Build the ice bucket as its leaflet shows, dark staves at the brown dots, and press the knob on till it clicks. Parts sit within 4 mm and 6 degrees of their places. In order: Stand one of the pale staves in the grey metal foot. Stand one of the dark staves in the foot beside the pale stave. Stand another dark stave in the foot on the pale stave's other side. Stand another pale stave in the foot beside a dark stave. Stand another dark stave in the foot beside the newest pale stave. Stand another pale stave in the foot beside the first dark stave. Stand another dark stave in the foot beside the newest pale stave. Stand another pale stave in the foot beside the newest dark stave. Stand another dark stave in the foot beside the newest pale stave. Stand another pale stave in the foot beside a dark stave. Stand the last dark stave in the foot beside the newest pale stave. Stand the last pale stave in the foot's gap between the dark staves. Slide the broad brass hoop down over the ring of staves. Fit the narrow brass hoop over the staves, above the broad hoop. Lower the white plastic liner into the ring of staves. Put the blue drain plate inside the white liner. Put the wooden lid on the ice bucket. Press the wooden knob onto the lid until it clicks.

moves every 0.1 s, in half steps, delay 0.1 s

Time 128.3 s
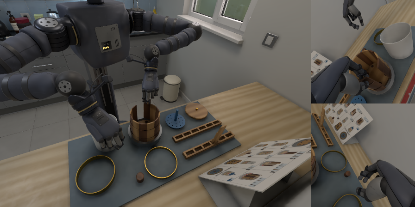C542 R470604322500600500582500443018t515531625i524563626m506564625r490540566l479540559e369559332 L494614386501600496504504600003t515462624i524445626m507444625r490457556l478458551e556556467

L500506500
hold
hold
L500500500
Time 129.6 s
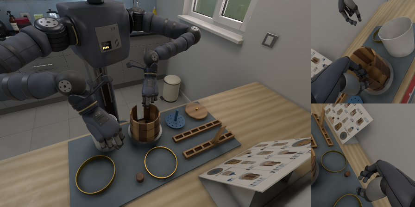C542 R470604322500600500582500443018t515531625i524563626m506564625r490540566l479540559e369559332 L495620386501600496503504600002t515462624i524445626m507444625r490457556l478458551e555561466

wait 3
Lt501494499i499503499m499503499
Lt500499500i500501500m500501500
Lt500501500i500499500m500499500
Lt500502500i500497500m500497500
Lt500503500i500496500m500496500
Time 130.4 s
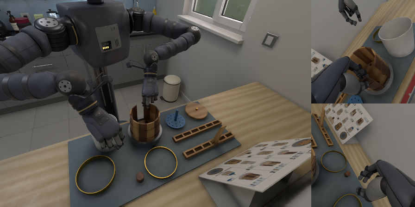C542 R470604322500600500582500443018t515531625i524563626m506564625r490540566l479540559e369559332 L495620386501600496503504600004t515463625i524445626m507443625r490457556l478458551e555561466

Lt500506500i500492500m500494500r500501501l500501501
Li500494500m500496500r500501502
Lr500502506l501502505
Lr500501504l501501503
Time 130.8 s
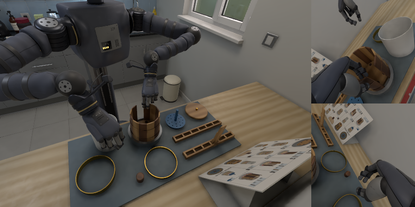C542 R470604322500600500582500443018t515531625i524563626m506564625r490540566l479540559e369559332 L495620386501600496503504600016t515468625i524438626m506437625r490458557l478459552e555561466

Lr501503504l501501506
L500492500r500501505
L500474500l501501504
L506460498r500499503l500500502
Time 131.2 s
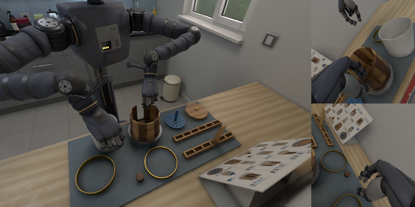C542 R470604322500600500582500443018t515531625i524563626m506564625r490540566l479540559e369559332 L495620386501600496503504600018t515470625i524436626m506437625r490461563l479461558e555560466

L521464494
L541474488r500500501
L573480476
L598484467501498502500e509470531
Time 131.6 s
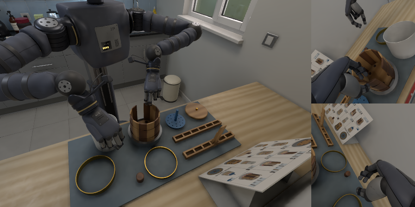C542 R470604322500600500582500443018t515531625i524563626m506564625r490540566l479540559e369559332 L499612385501600496503504600018t515470625i524436626m506437625r490460566l478461560e556555469

L613486460501490502500
L618488459500484500500
L618492459502480499500
L618496459502476499500e498494491
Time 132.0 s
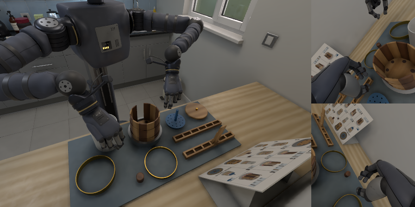C542 R470604322500600500582500443018t515531625i524563626m506564625r490540566l479540559e369559332 L522610377500600497496503600018t515470625i524436626m506437625r490460566l478461560e558551474

L617502458500474500500e497496482
L618506457500474500500e494504476
L619508458500474500500e493506468
L619510458500474500500
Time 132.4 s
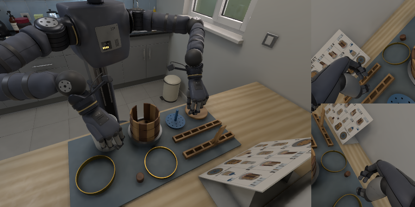C542 R470604322500600500582500443018t515531625i524563626m506564625r490540566l479540559e369558332 L548610367501600499478501598018t515470625i524436626m506437625r490460566l478461560e557550471

L617512458502476499500
L608512460502478499500
L590516469500484500500
L564514478499492498500
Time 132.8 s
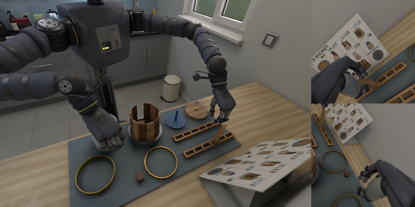C542 R470604322500600500582500443018t515531625i524563626m506564625r490540566l479540559e369559332 L573612359500600500461500592018t515470625i524436626m506437625r490460566l478461560e554553460

L534512489
L512508496
hold
hold
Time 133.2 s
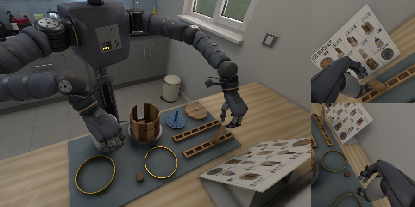C542 R470604322500600500582500443018t515531625i524563626m506564625r490540566l479540559e369559332 L582614355500600500458500591018t515470625i524436626m506437625r490460566l478461560e551556454

L500500500
hold
L500506500
L500524500501500502500e495504494
L498538501
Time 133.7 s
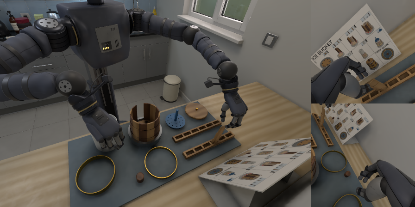C542 R470604322500600500582500443018t515531625i524563626m506564625r490540566l479540559e369559332 L582615355501600499458501591018t515470625i524436626m506437625r490460566l478461560e551557454

L497540500
L499530498t500494500i500506500m500505501
L500514500m500505501
L500502500t500494500i500507500m500505500
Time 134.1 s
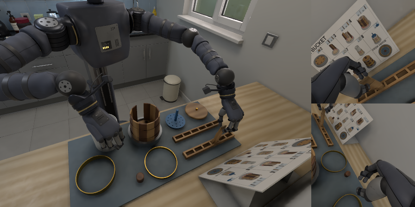C542 R470604322500600500582500443018t515531625i524563626m506564625r490540566l479540559e369558332 L582623355500600500458500591016t515469625i524437626m506438625r490460566l478461560e550560453

Lt500494499i500507499m500507499
Lt500494499i500507499m500506499
Lt500499500i500502500m500503500
Lt501494498i499502499m500501499
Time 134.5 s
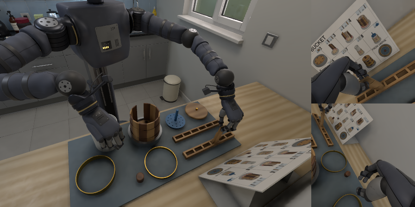C542 R470604322500600500582500443018t515531625i524563626m506564625r490540566l479540559e369558332 L582623355500600500458500591004t515464625i524445626m507445626r490460566l478461560e550560453

Lt501489496i498504498m499503498r500500497l501500497
L500492500
L500474500i499506498m499505498r500500497
L497458502m500505498r500500497l501500498
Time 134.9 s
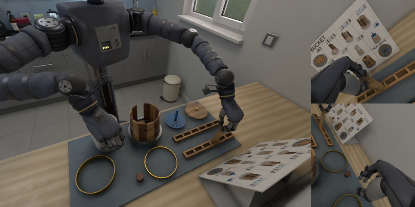C542 R470604322500600500582500443018t515531625i524563626m506564625r490540566l479540559e369558332 L582623355500600500458500591003t515462624i524445626m506444626r490460564l479461557e550560453

L489456506l501500498
L473464511r500500497l500500498
L446470522r500500497l500500498
L422476533e521468544
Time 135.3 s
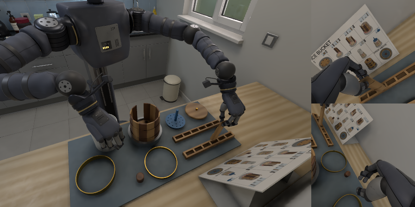C542 R470604322500600500582500443018t515531625i524563626m506564625r490540566l479540559e369558332 L579614356500600500458500591003t515463624i524446626m506445626r490460561l479461555e552555456

L403482542r500499497l500499498
L391488549
L388492551
L389496553r500499499l500499498e509488534
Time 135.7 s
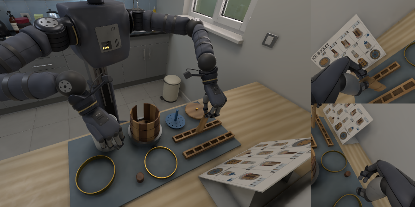C542 R470604322500600500582500443018t515531625i524563626m506564625r490540566l479540559e369559332 L560610365500600500458501591003t515463624i524446626m506445626r490460558l478460553e556550467

L392500556500500500500e508492529
L394502559e506498524
L397504562r499498499l500499500e505502516
L396506565500500500500e505504509
